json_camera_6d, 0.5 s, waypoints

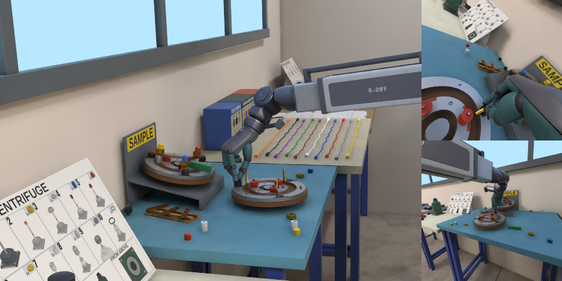R 78 99 1671, 4 98 21, -91 12 -39, 0, tips 17 46 121, 24 61 123, 6 51 123, -8 31 78, -18 32 70. Base. Camera 1369, -4 -98 -21
{"arm": {"position": [0.078, 0.099, 1.671], "rotation": [0.405, 0.172, -0.898, -0.913, 0.120, -0.389], "gripper": 0.000, "thumb": [0.017, 0.046, 0.121], "index": [0.024, 0.061, 0.123], "middle": [0.006, 0.051, 0.123], "ring": [-0.008, 0.031, 0.078], "little": [-0.018, 0.032, 0.070]}, "base": [0.000, 0.000, 0.000]}

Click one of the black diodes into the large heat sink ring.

{"arm": {"position": [0.078, 0.117, 1.675], "rotation": [0.406, 0.171, -0.898, -0.913, 0.124, -0.389], "gripper": 0.000, "thumb": [0.016, 0.051, 0.119], "index": [0.024, 0.062, 0.123], "middle": [0.006, 0.047, 0.121], "ring": [-0.008, 0.029, 0.071], "little": [-0.017, 0.031, 0.065]}, "base": [0.000, 0.000, 0.000]}
